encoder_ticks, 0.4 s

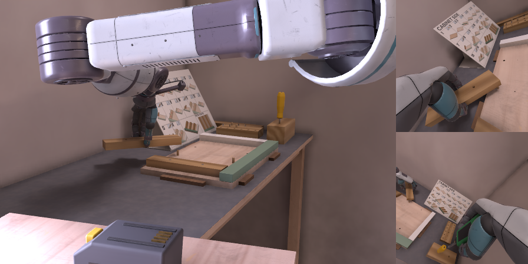R joints 146 66 -104 94 105 -69 0, 731 -388 1314, -1 1 -100, 88 47 0, 35, tips 7 27 152, 30 78 153, 7 87 155. L joints 102 54 -92 106 51 -55 52, 768 212 934, 1 2 -100, -98 20 -1, 44, tips 22 -44 151, 30 -109 155, 6 -109 154. Torso joints 484. Base. Camera -450 855 1259, 80 -56 -21, -57 -82 0
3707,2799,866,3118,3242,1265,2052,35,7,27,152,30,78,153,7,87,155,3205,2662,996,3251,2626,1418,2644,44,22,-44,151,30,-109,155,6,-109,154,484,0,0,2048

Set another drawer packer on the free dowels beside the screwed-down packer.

3708,2799,866,3119,3241,1263,2053,20,15,60,144,30,60,147,7,72,149,3226,2656,969,3312,2784,1522,2346,30,25,-69,141,29,-88,154,6,-101,153,484,0,0,2048
